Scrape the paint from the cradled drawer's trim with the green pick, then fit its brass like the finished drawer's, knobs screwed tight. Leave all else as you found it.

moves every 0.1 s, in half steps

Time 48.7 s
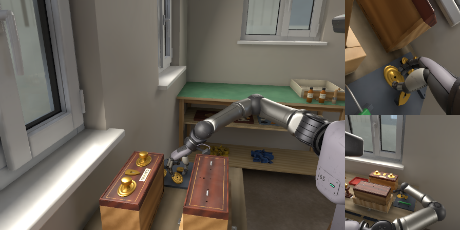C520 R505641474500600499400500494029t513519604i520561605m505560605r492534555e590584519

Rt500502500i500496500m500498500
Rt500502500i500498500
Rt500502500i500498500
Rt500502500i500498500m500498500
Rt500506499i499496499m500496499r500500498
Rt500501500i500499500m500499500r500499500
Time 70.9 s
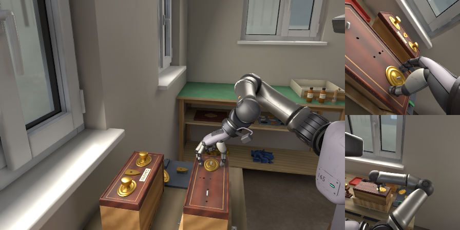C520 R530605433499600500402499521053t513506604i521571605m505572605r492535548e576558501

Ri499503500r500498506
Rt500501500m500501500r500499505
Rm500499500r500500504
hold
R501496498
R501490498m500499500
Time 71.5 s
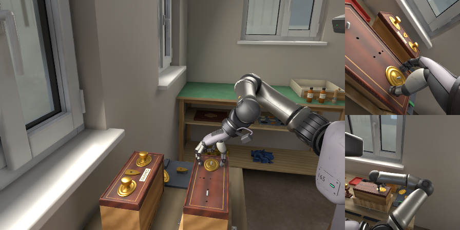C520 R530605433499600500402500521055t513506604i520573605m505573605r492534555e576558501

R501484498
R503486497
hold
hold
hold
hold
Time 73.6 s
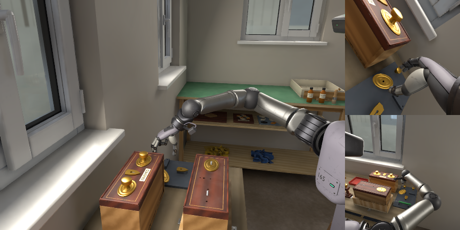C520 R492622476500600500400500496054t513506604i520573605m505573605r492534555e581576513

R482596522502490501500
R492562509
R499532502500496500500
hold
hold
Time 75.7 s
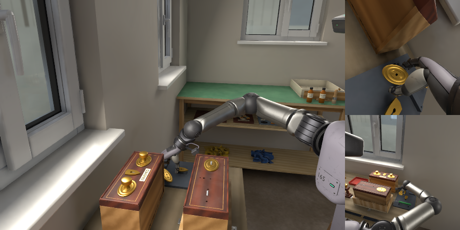C520 R496642478500600500400500491054t513506604i520573605m505573605r492534555e584581515

R521498494
R519498493
R518502494
R518504494
R517506496
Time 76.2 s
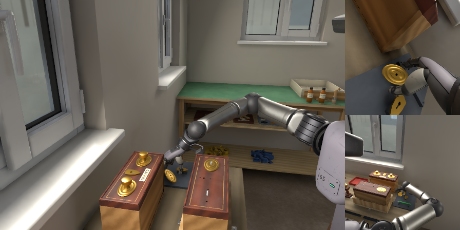C520 R499642477500600500400500491054t513506604i520573605m505573605r492534555e586582517

R515504494
R514502496
R511500496
R504496498
R498492499
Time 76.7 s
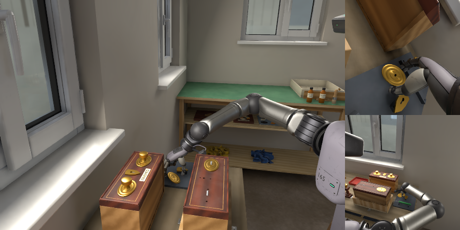C520 R502643476500600500400500491054t513506604i520573605m505573605r492534555e587583517

R498486499
R498484499
hold
R501492498
hold
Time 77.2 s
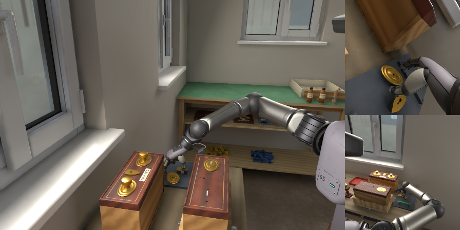C520 R501641476500600500400500491054t513506604i520573605m505573605r492534555e587582517

hold
hold
R499498494500488500500t500504500i500496500m500496500
R498498490500474500500t500512500i500488500m500488500
R497498487500462500500t500512500i500488500m500488500
R497498487500460500500t500511500i500488500m500488500
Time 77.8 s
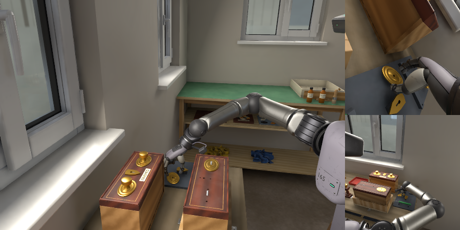C520 R501641475500600500402500480037t513515605i520564605m505564605r492534555e587582517

R498498490500470500500t500502500i500499500m500499500
R498500493t500506499i500497499m500497499r500500499
Rt500501500i500499500m500499500r500500501
R501502498t500503499i500496499m500496499r499500500
R501502498t500501500i500499500m500498500r500500501
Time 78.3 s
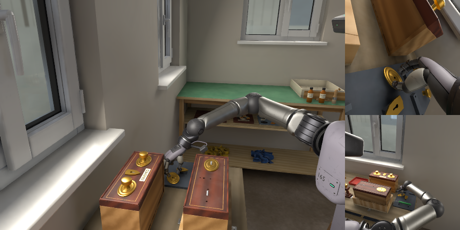C520 R500641474500600500406500467025t513521604i520558605m505558605r492534555e587582517

R501504498t500503500m500499500
R501506498t500507499i500498500m500498500r500500498
R501506498t500501500i500501500m500500501r500499500
R501506498t500504499i500498500m500497500r500500499
R501504498t500496501i500500501m500501501r500500501
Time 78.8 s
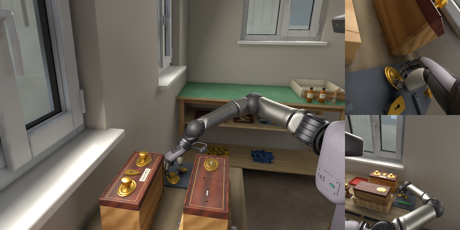C520 R500642474500600500406500467020t513525604i520557605m505556605r492533555e587582517

R501504498m500501500
hold
hold
hold
hold
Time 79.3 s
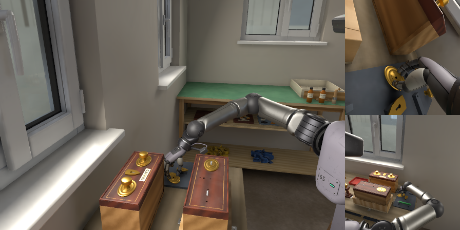C520 R500643474500600500406500467023t513522605i520557606m505557605r492534555e586582517

R501496498
R501492498
R501490498t500496500i500504500m500503500
R501490498t500488500i500512500m500512500
Rt500484500i500516500m500516500
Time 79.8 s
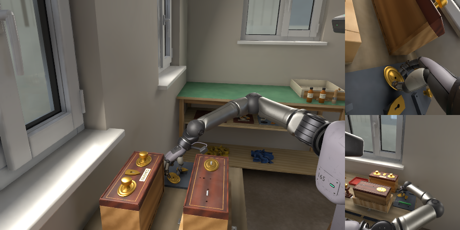C520 R500642474500600500406500467030t513518605i520561606m505561605r492534555e587582517

hold
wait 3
R501500498
hold
hold
hold
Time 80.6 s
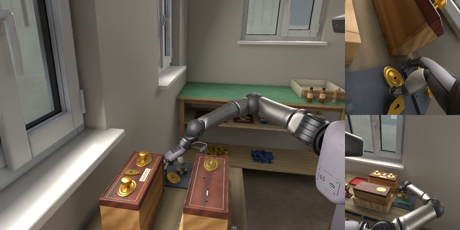C520 R500642474500600500406500467056t513505605i520573606m505573605r492534555e587582517

R503508497502500501500
R503514497
R503518497
R501516496
R500512497
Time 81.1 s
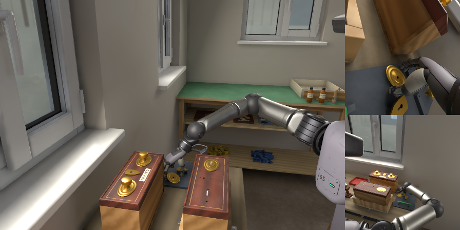C520 R501644474500600500406500467056t513505605i520573606m505573605r492534555e586582517

hold
R501504498
hold
hold
hold
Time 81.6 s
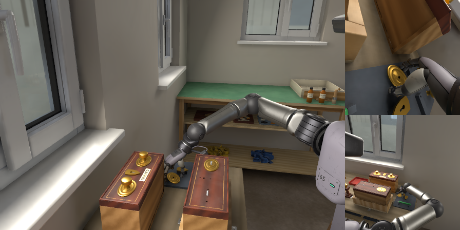C520 R501645474499600500406500467056t513505605i520573606m505573605r492534555e586583517

Rt500504500i500498500m500496500
Rt500505500i500497500m500495500
Rt500505500m500495500
Rt500505500i500496500m500495500
Rt500504500m500495500
Rt500504500i500496500m500495500
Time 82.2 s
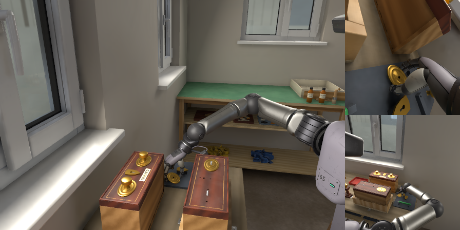C520 R501645474500600500406500467046t513510605i520569606m505567605r492534555e586583517

Rt500499500i500496500m500501500
Ri500495500m500501500
Ri500495500
Rt500503500i500499500m500498500
Rt500509499i500498499m500496499r500500499
Rt501514499i500496499m500493499r500500497
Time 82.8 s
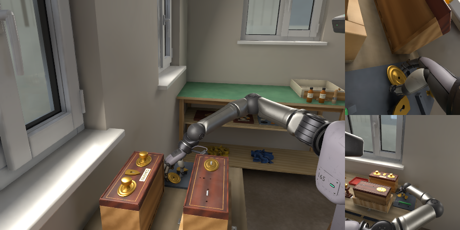C520 R501645474499600500406500467044t513509605i520566606m505567605r492534555e586583517

Rt501514498i499494499
Rt501514498i499493499m500493498
Ri499492499m500492498r500500498
Rr500500498
Rr500500498
hold
Rr500500498
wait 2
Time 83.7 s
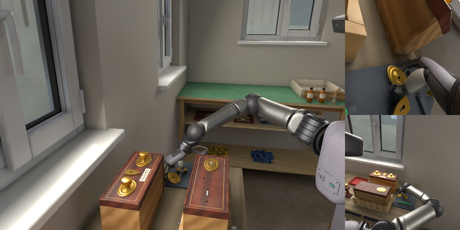C520 R501645474500600500406500467042t513511604i520565605m505566605r492534549e586583517

R501476498r500501498
R503452497500502500500
R508416494500506500500e516492508
R517390486500512500500e521488509
R530376473500516500500r500501499e519484508
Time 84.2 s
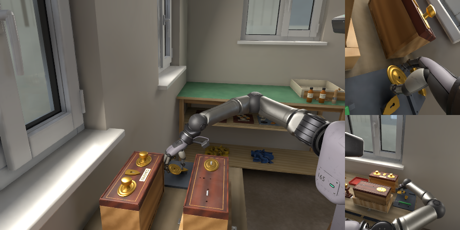C520 R502633473500600500404500471042t513511604i520565605m505566605r492535547e588581518

R543372460500520500500e516480506
R554376444500520500500
R562384432500520500500
R565394419501520498500
R565404409501520498500
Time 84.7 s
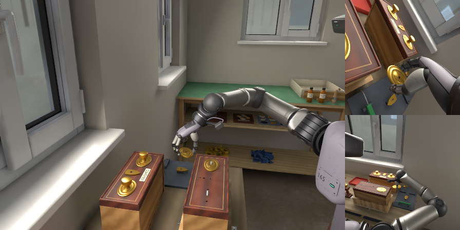C520 R513609460500600500401500485042t513511604i520565605m505566605r492536547e590576518

R561416395501520498500
R554424384500520500500
R542436374500520500500e441426430
R528446365500520500500e432424413
R512460360500520500500e427426393
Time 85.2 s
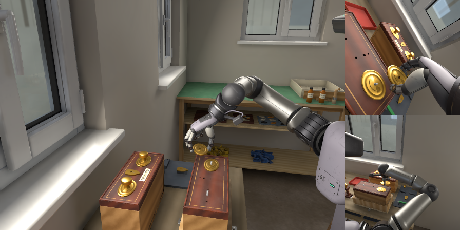C520 R522595437500600501400500499042t513511604i520565605m505566605r492536547e580562507

R499470357500520500500e430430377
R492484353500520500500e435442366
R490496352500520500500e441454358
R496512354500520500500e450468357
R504524360499518502500e459480362
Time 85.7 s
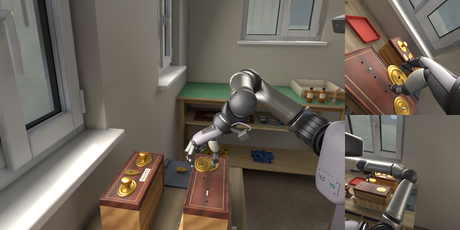C520 R520594408501600501401501513042t513511604i520565605m505566605r492536547e567550480

R511538387499516502500e468494388
R514546421499514502500e477504418
R510536456
hold
R504506493
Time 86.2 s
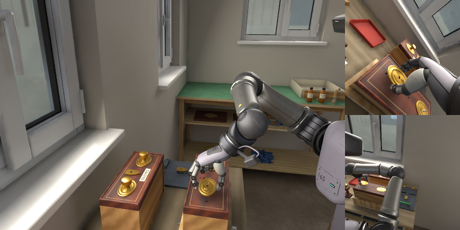C520 R522600395500600501402500520042t513511604i520565605m505566605r492536547e562550464

hold
hold
hold
R502502501
R502506501502498501500
R502512501
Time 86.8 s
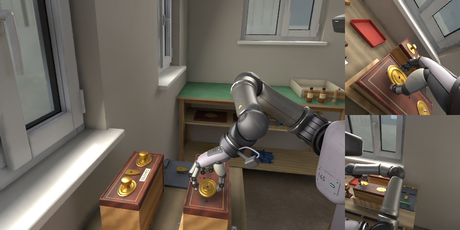C520 R522601395500600501402500520042t513511604i520565605m505566605r492536547e562550464

R503516500
R503518500
R501516498
R501512498
R501508498
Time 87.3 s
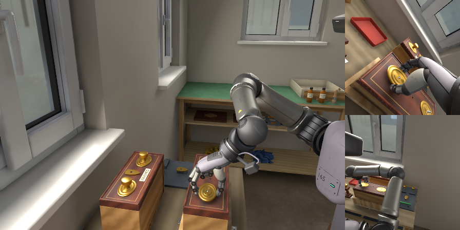C520 R522605395500600501402499520042t513511604i520565605m505566605r492536547e561551464

hold
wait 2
R501500498t500507500i500497500m500497500
Rt500499500i500499500m500499500
Rt500498500i500502500m500501500
Rt500497500i500503500m500503500
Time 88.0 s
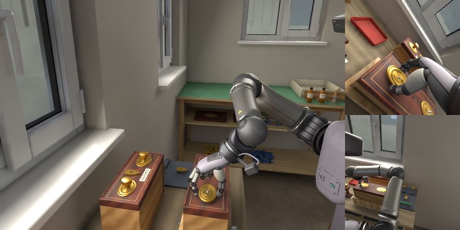C520 R522605395500600501402499520045t513509604i520566605m505566605r492536547e561551464

Rt500497500i500504500m500504500
Rt500496500i500506500m500506500r500499502
Rt500496500i500505500r500499504
Rm500504500r500500505
Rt500498500m500503500r500499505
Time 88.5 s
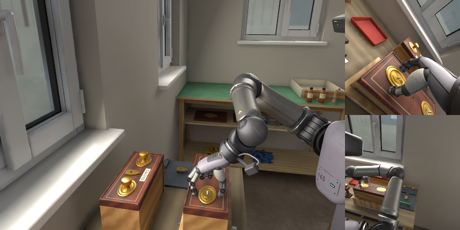C520 R522605395500600501402499520055t513505604i520572605m505572605r492535550e561551464

Rr500499505
hold
R501498498
R503494500t499499500r500500501
R503486500
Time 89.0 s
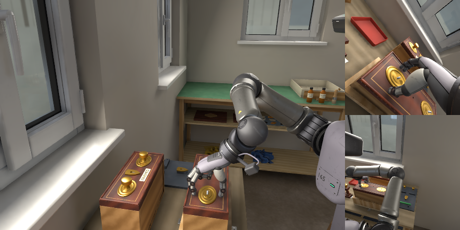C520 R522605395500600501402499520057t513504604i520573605m505574605r492534555e561551464

R501484498t500501500m500499500
R501486498t500502500
hold
hold
hold
hold
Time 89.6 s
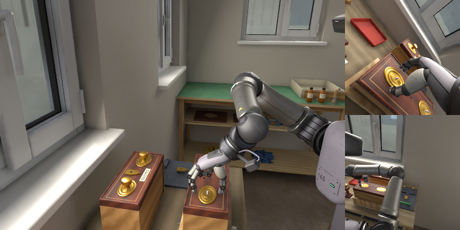C520 R522603395500600501402499520055t513505604i520573605m505573605r492534555e562550464

R502474501500498500500t500505500i500495500m500495500
R499450507500492500500e510490516
R496436536500480500500t500505500m500495500e516492552
R491442568500466500500t500504500m500498500e522504593
R487462598500456500500t500501500e527520624
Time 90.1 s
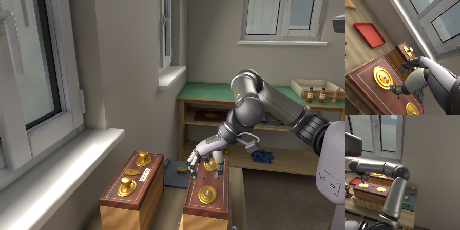C520 R521594401500600501400500507044t513511605i520568605m505568605r492534555e564549471

R482482615500452500500t500504500i500497500m500498500e534536637
R483498621500450500500t500499500i500499500m500499500e540552637
R483510621500450500500t500499500e546562629
R483518621500450500500i500501500m500501500e551570620
R483524621500450500500
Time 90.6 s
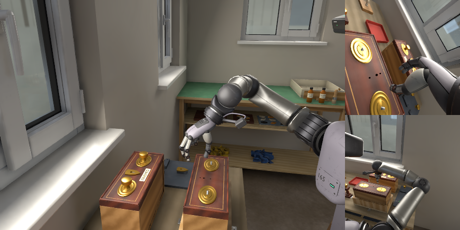C520 R517594426500600500404500473044t513511605i520567605m505567605r492534555e572559497

R483528618500448500500
R483534618500448500500
R482536615502450501500
R482540615502450501500
R482544615502450501500
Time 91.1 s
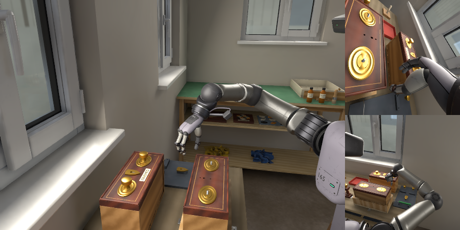C520 R513602450500600500419500441044t513511605i520567605m505568605r492534555e584572513

R482548612500448500500
R483552611500448500500
R483556608502448501500
R484562607502448501500
R484568601502448501500
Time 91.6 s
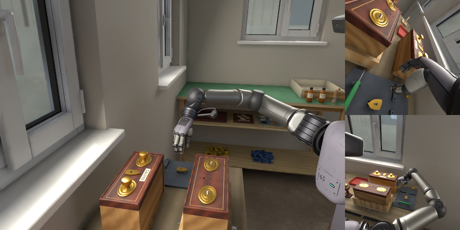C520 R510613472500600500445500417044t513511605i520567605m505568605r492534555e589579518

R485578594502448501500
R486584582502450501500
R492586560502454501500e470522486
R495580537500462500500
R499556517500474500500
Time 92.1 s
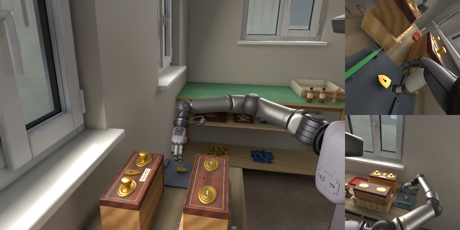C520 R508630486500600500474500404044t513511605i520567605m505568605r492534555e585583516

hold
hold
hold
hold
hold
R501512498503500500500
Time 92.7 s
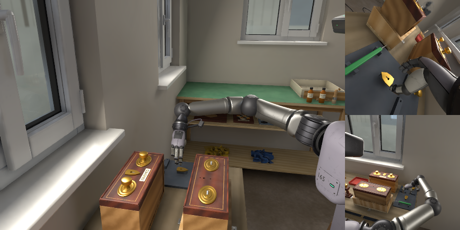C520 R508632487500600500477500403044t513511605i520567605m505568605r492534555e583584515

R501526498
R503544497
R503550497
R503546497
R501534498502500501500t500504500i500496500m500496500
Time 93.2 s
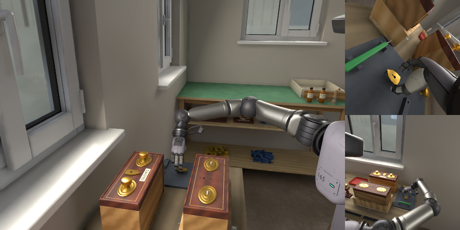C520 R508641486501600501477501403044t513511605i520567605m505568605r492534555e583585515

R501522498t500505500i500495500m500495500
R501512498t500505500i500495500m500495500
Rt500505500i500495500m500495500
R500502497t500504500i500495500m500495500
Rt500504500i500495500m500495500
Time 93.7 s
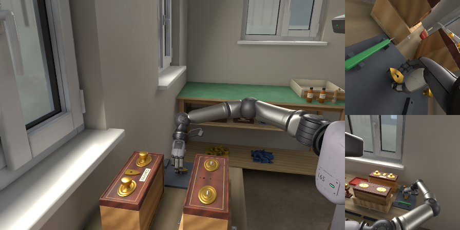C520 R508643486500600502477502403030t513518605i520559605m505560605r492534555e582586515

Rt500504500i500494500m500495500
R501498498t500504500i500494500m500495500
Rt499500500i500499500m500497500
Rt500504499i499498499m500499499
Rt501509497i499496498m500497498r500500498
Rt501513497i499494498m500495498
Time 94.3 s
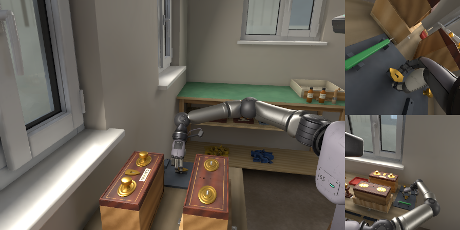C520 R508643486500600502477502403025t513520604i520557605m505557605r492534555e582586515

Rr500500497
R501496498i499493499
R501494498r500500498
R501490498r500500498
R501486498r500500498
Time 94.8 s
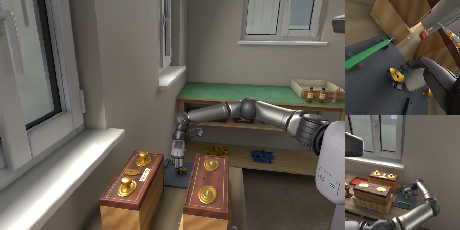C520 R508643486500600502477502403024t512521604i520557606m505557605r492534551e582586515

R501482498
R501480498r500500498
R501482498
R501486498
Rt502511498r500501498
